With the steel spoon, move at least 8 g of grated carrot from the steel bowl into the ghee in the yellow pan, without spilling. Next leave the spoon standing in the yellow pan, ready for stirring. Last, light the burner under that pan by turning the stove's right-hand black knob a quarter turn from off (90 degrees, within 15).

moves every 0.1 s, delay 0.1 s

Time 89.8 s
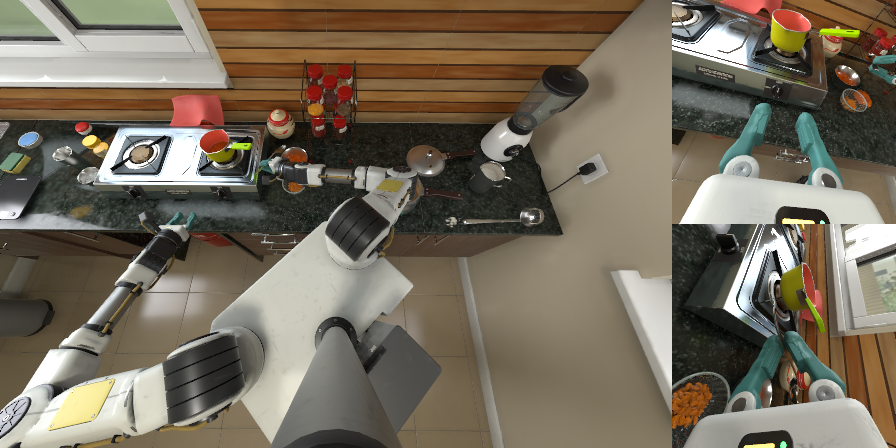C569 R429679377416535542475407528001e545641333 L375671323501545589600500499029e380613207

Re498487510
Re497479516
Re495475518
Re493471519 L501499500
Re490469519
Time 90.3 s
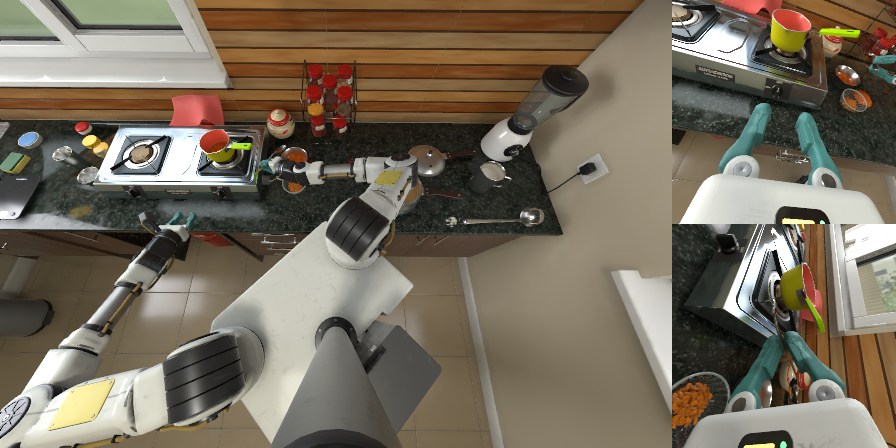C569 R429679377416535542475407527001e544631340 L375671324501545589600500499029e380613207

Re486466520
Re482462520
Re475459520
R500499499e468455519
Re461453516
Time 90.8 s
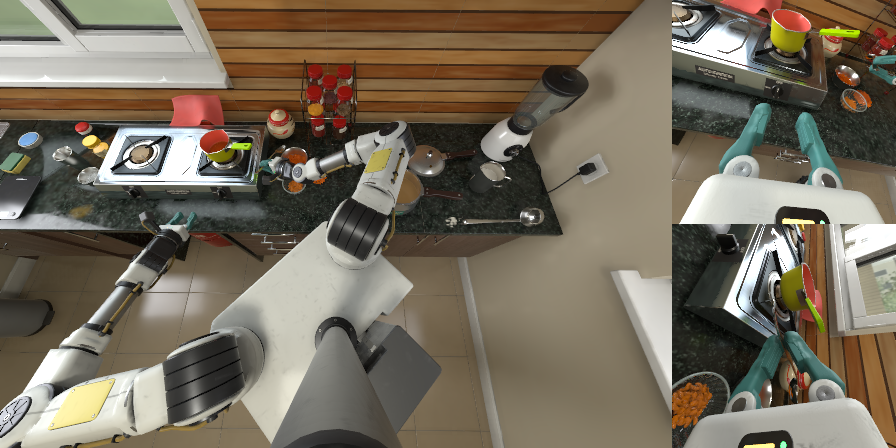C569 R429678377416535542475407527001e534611350 L375671324501545589600500499029e380613207

R500499499e454455512
Re454459506
R500499500e468474502
Re486490500
hold
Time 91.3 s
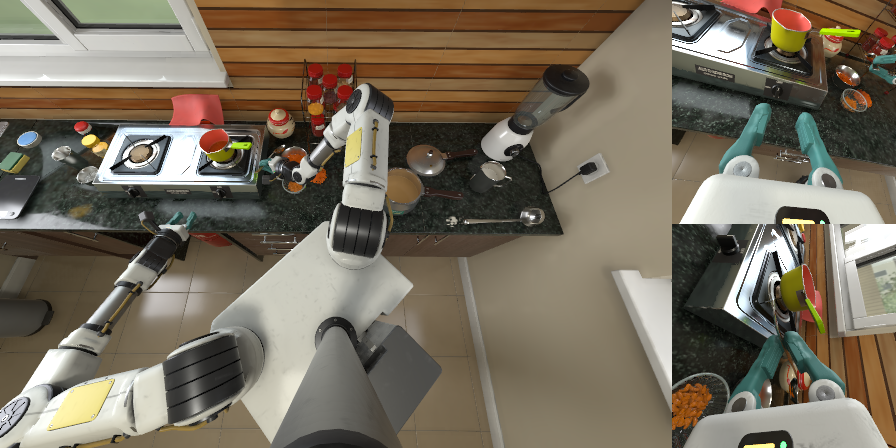C569 R429678377416535542475407527001e517595353 L376671324501545589600500499029e381613207

hold
hold
R501499500498500502500
R501498502495501505500
R502498504491502508500
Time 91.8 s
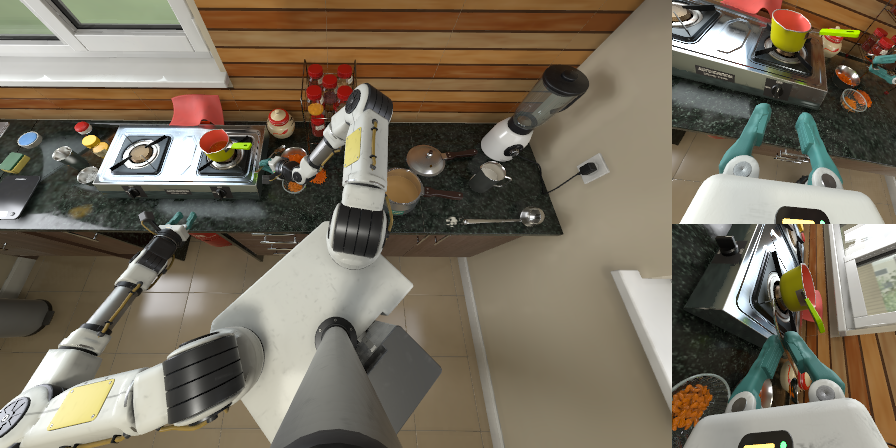C569 R429678378416534542478407531001e518596353 L376671324501545589600500499029e380613207

R503497507487503512500
R506498512483504516500
R508499515481505519500
R510501518479506520500
R512502519479505519500
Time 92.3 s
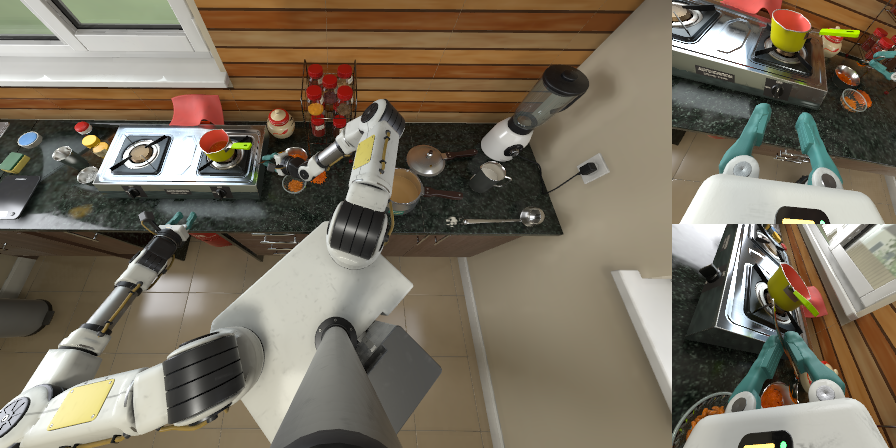C569 R432678385411522540506419558001e528608352 L375671323501545589600500499029e380613207

R512503518481504517500
R512504516485504515500
R509504512489503511500
R507502507493502507500
R503501503
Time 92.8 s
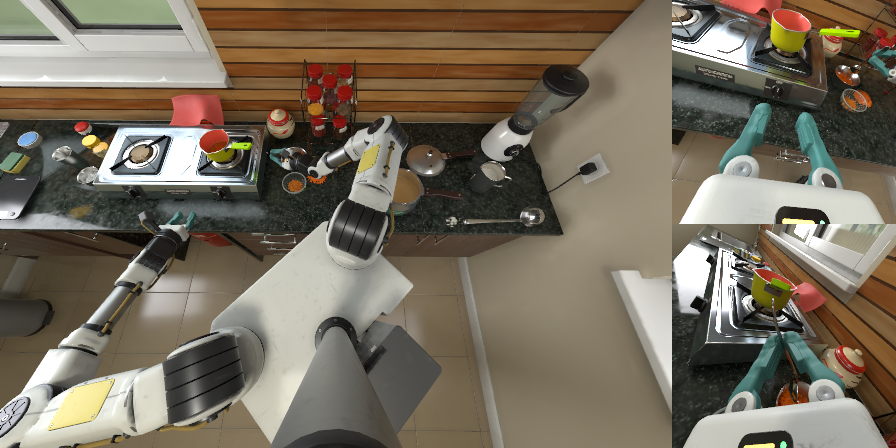C569 R437680392409511540526440575001e531615351 L375671323501545589600500499029e380613207

R502500500499501501500
hold
hold
hold
R500505500
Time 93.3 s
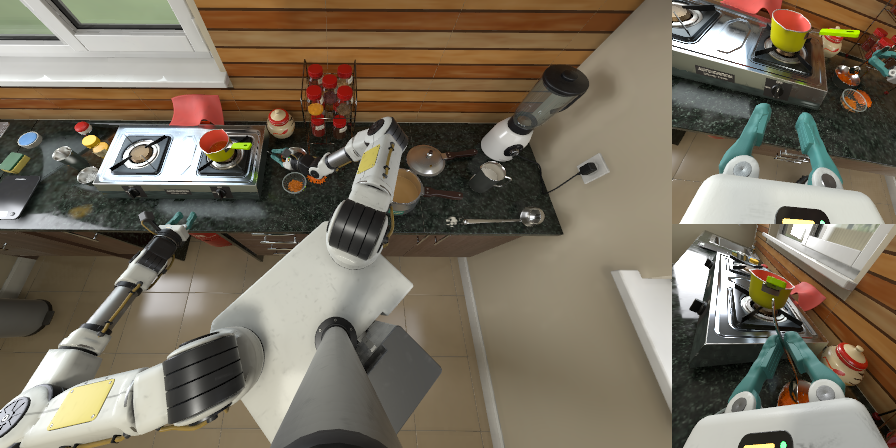C569 R437680392409510541528441576001e531616351 L375671324501545589600500499029e380613207

R500511501499500500500
R501517501
R501520501499500500500
R501520500
R500519499
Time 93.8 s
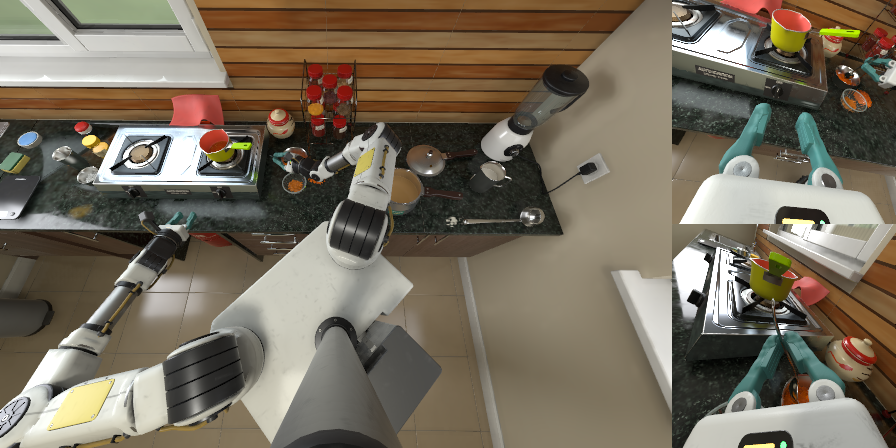C569 R437689393409511541527442577001e527622351 L375671323501545589600500499029e380613207

R500517499502501499500
R501514500503501498500
R503510502504500497500
R505507505504500497500
R506504509505500498500
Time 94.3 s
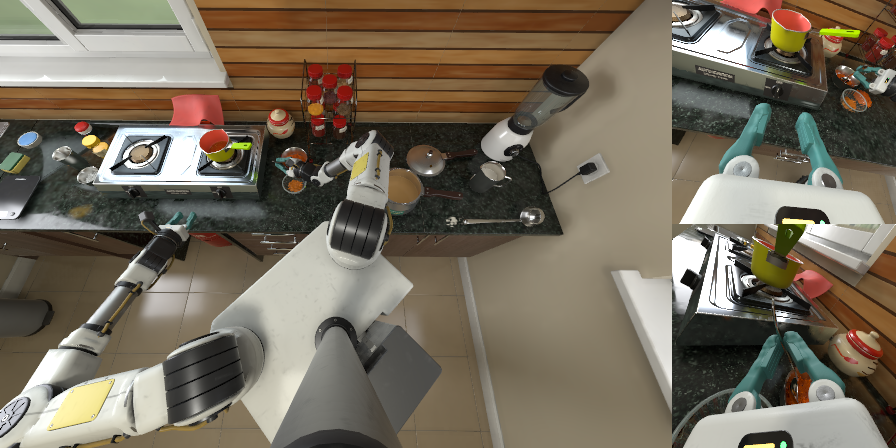C569 R438696395410512542526437573001e524626350 L375671324501545589600500499029e380613207

R506503510504500498500
R507502510503500498500
R507500510503500498500
R506495508
R503489503
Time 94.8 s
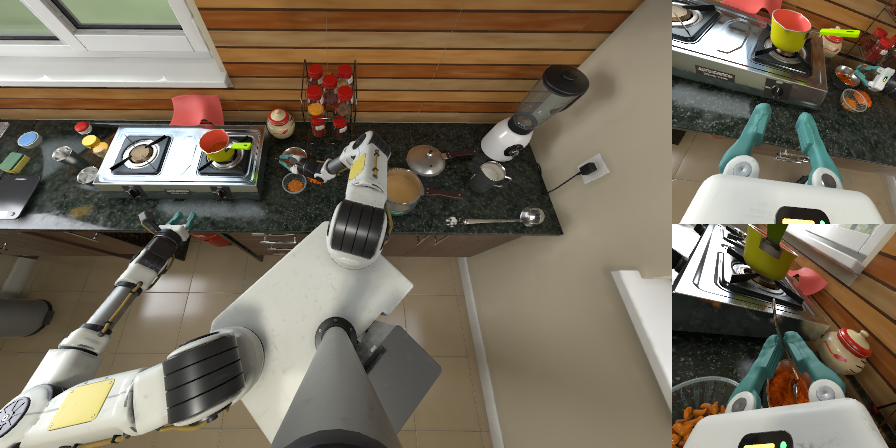C569 R441697400410512542524432570001e523626350 L375671324501545589600500499029e380613207

R500482498e509489501
R497478493499500501500e512487500
R495476489498500501500
R493476487498500502500
R493479488498500502500
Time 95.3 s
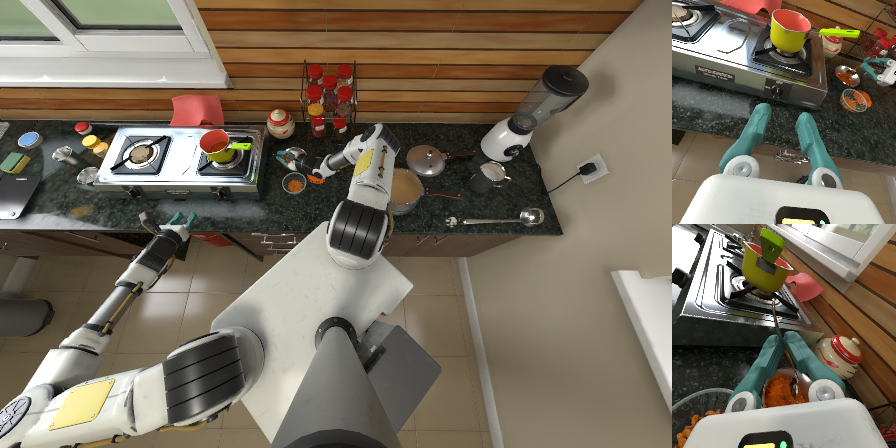C569 R439687397410512543525434571001e528619351 L375671324501545589600500499029e380613207

R494483489 L500499499
R497490493
hold
hold
hold
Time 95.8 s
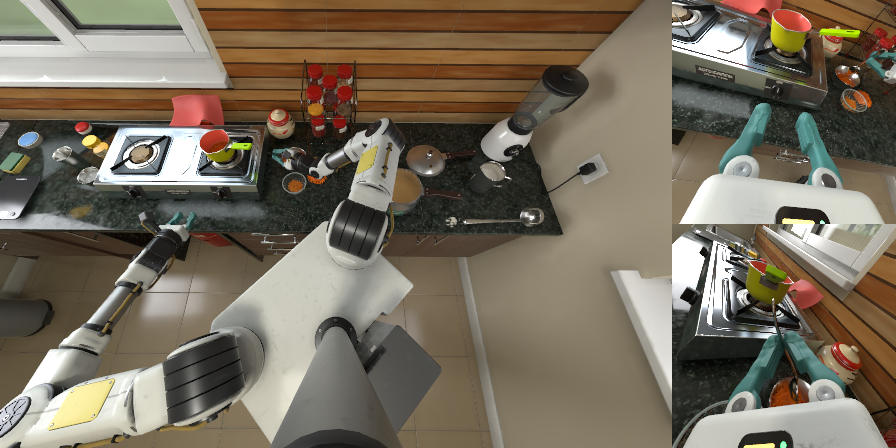C569 R437683394410512542525435572001e530617351 L375671324501545589600500499029e380613207

hold
hold
hold
hold
hold
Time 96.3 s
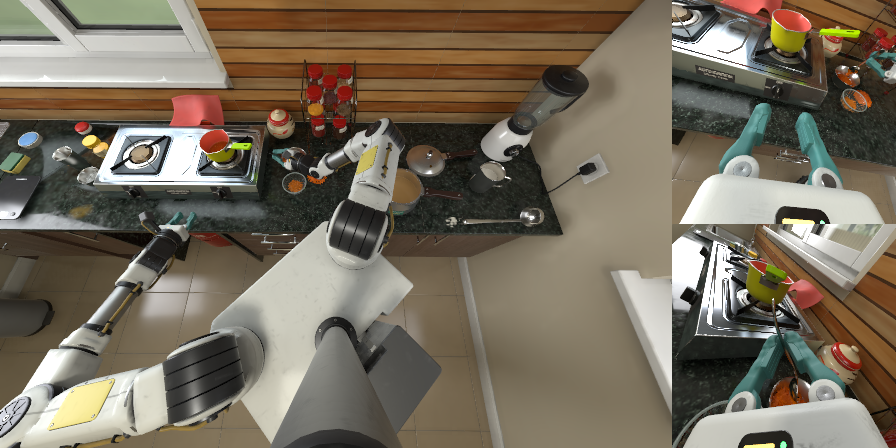C569 R437683394410512542525435572001e530617351 L375671324501545589600500499029e380613207

hold
hold
hold
hold
hold
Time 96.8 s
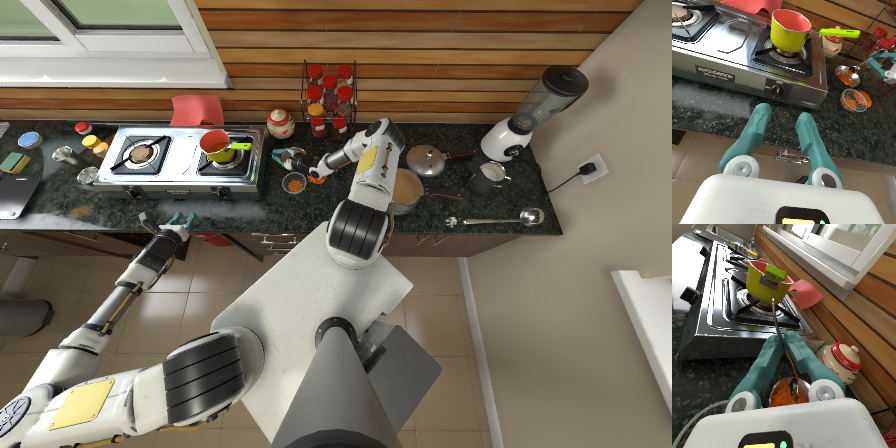C569 R437683394410512542525435572001e530617351 L375671324501545589600500499029e380613207

hold
hold
hold
hold
R499504497501499499500
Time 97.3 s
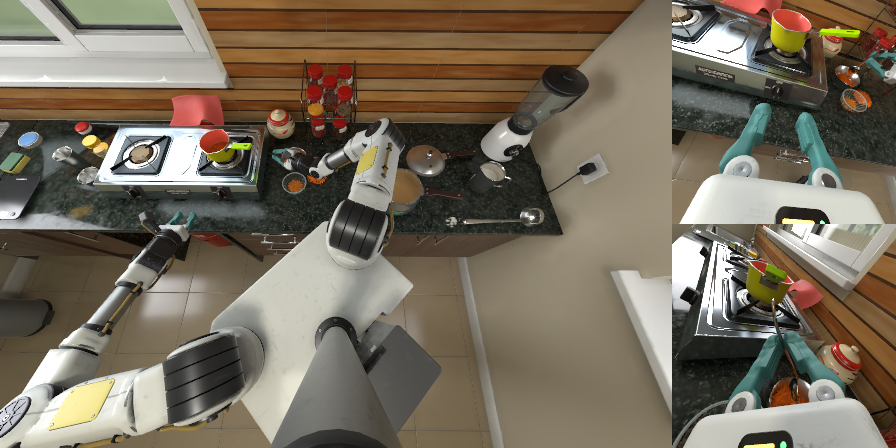C569 R437683394410512542525435572001e530617351 L375671324501545589600500499029e380613207

R498510495503499498500
R496516493505498496500
R495519493506498495500
R495520492506498495500
R496519493506499496500
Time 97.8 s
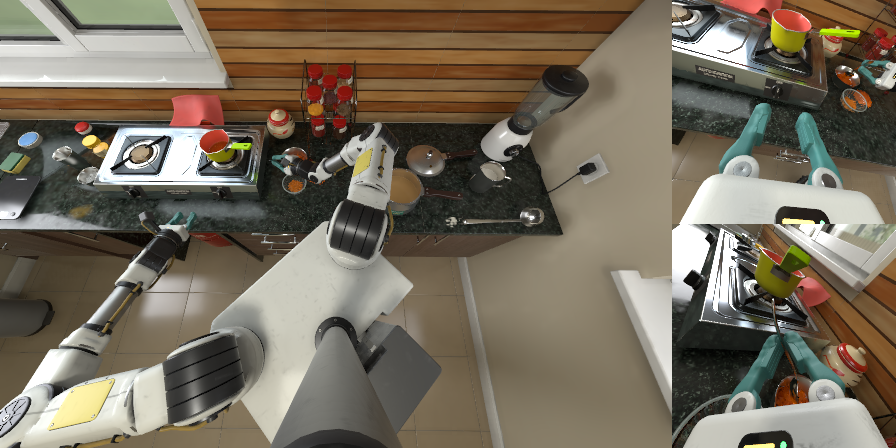C569 R435692391410514540519428567001e526622351 L375671323501545589600500499029e380613207

R497518494506500496500
R499517495506500496500
R499515495506500496500
R499515495506500496500e496514496
R499514496506499496500
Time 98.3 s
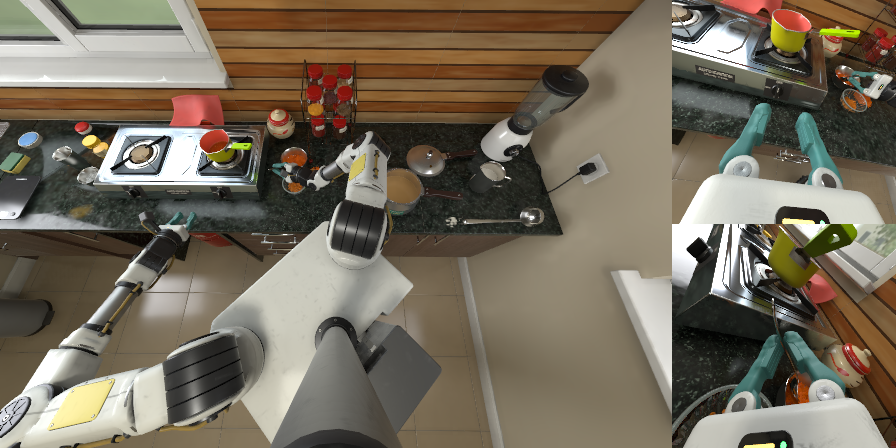C569 R434701389410516542513420559001e523629350 L375671323501545589600500499029e380613207

R500514497505498495500
R500513498504496491500
R501512500504494489500
R503510502503493488500
R504509503502494489500
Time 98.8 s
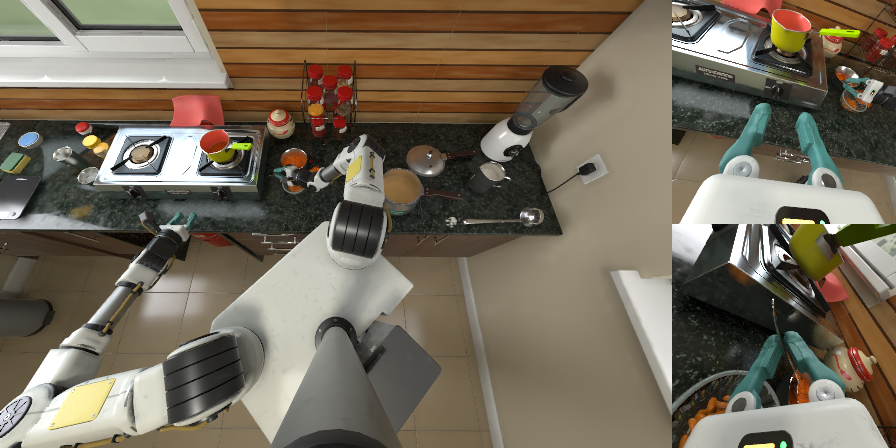C569 R434708389410526536496415552002e519629351 L375672324501545589600500499029e380613207

R504507504502496491500
R503506503503497493500
R503504504503499496500
R503503504503500498500
R503503503502500498500
